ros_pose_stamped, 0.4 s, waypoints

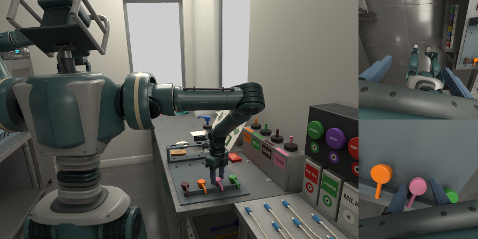R 275 -458 43, 0 0 -100, 77 -63 0, 50. L 322 144 487, 0 0 -100, 0 -100 0, 110. Base. Camera -654 -393 595, 96 9 -28, 8 -100 -5
right_pose: {position: {x: 0.2751, y: -0.4576, z: 0.0425}, orientation: {x: -0.904, y: -0.427, z: 0.002, w: 0.000}}
right_gripper: {position: 0.0499}
left_pose: {position: {x: 0.3218, y: 0.1441, z: 0.4874}, orientation: {x: 1.000, y: 0.000, z: 0.000, w: 0.000}}
left_gripper: {position: 0.1100}
base: {forward: 0.0000, left: 0.0000, turn_left: 0.000}

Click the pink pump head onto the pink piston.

right_pose: {position: {x: 0.2752, y: -0.4577, z: 0.0427}, orientation: {x: -0.904, y: -0.427, z: 0.002, w: 0.000}}
right_gripper: {position: 0.0299}
left_pose: {position: {x: 0.3219, y: 0.1441, z: 0.4874}, orientation: {x: 1.000, y: 0.000, z: 0.000, w: 0.000}}
base: {forward: 0.0001, left: 0.0000, turn_left: 0.000}
